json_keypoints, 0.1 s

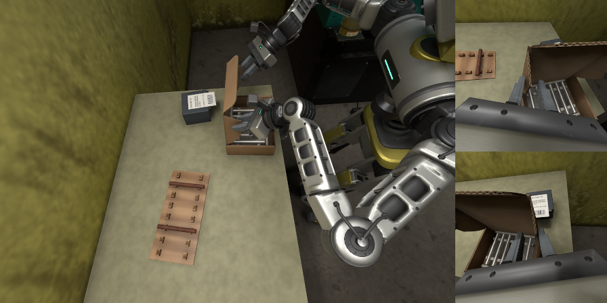R 509 -125 189, 70 30 -65, 39 -92 -1, 29. L 504 100 189, 72 -26 -64, -34 -94 1, 26. Base. Camera 462 485 723, 11 -47 -88, -99 -10 -7
{"right": {"points": [424.9, -160.4, 266.2, 499.7, -102.1, 188.8, 518.6, -147.0, 188.5]}, "left": {"points": [417.8, 131.4, 266.0, 496.3, 78.4, 188.8, 511.9, 122.0, 188.5]}, "base": [0.0, 0.0, 0.000]}

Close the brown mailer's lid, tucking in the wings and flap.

{"right": {"points": [419.9, -183.3, 285.5, 491.5, -125.5, 204.5, 508.3, -172.8, 201.3]}, "left": {"points": [411.4, 154.6, 285.0, 486.8, 102.5, 204.1, 499.9, 146.8, 201.1]}, "base": [-0.2, 0.0, 0.000]}
